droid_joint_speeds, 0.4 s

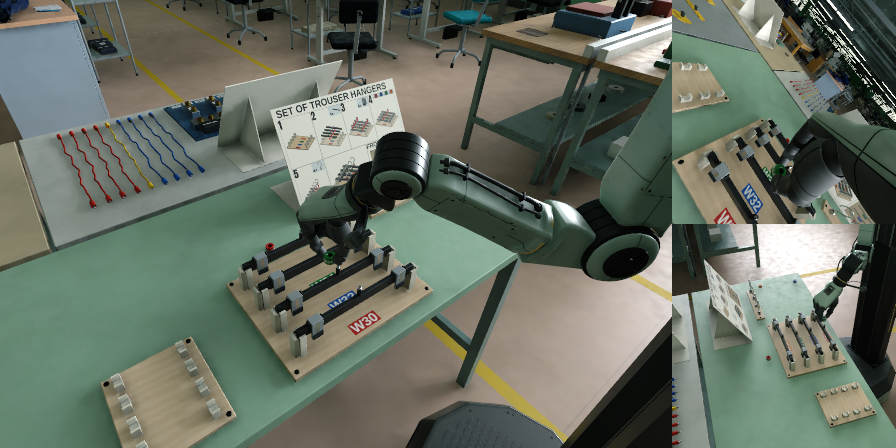R joints -34 -2 119 -26 -89 26, 486 179 201, -1 -15 -99, 100 0 -1, 7, tips 20 37 148, 21 72 150, 8 54 76, -14 51 68. Torso joints 827. Base. Camera 177 621 709, 43 -64 -63, -82 -57 2

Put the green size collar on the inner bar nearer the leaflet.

[0.47, 0.23, -0.57, -0.11, 0.21, 0.28, 1.00, 0.000, 0.000, 0.000, 0.000, 0.000, 0.000, 0.000, 0.000, 0.000, 0.000, 0.000, 0.000, 0.000, 0.000, 0.000, 0.000]
